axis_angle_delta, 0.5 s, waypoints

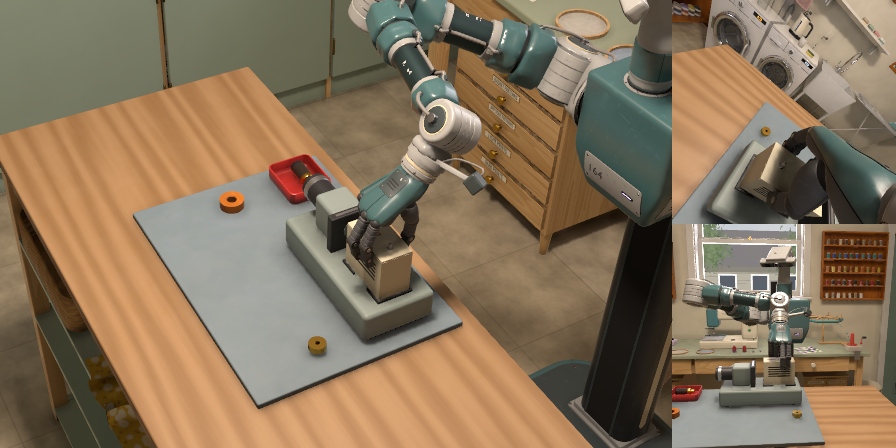R 504 -56 142, 1 -2 -100, 100 -5 1, 50, tips 15 14 124, 23 79 125, 6 79 125, -10 43 56, -22 42 51. Base. Camera 1271 984 1304, -41 -64 -65, -85 52 3

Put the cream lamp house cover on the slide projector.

position: 0.0 0.0 -0.3; rotation: 0.33 0.94 0.04 0.6; gripper: 3.5; thumb: 0.3 3.7 -1.0; index: -0.2 -2.0 -0.4; middle: 0.0 -1.9 -0.5; ring: 0.0 0.0 0.0; little: 0.1 -0.1 0.1
base: 0.0 0.0 0.0
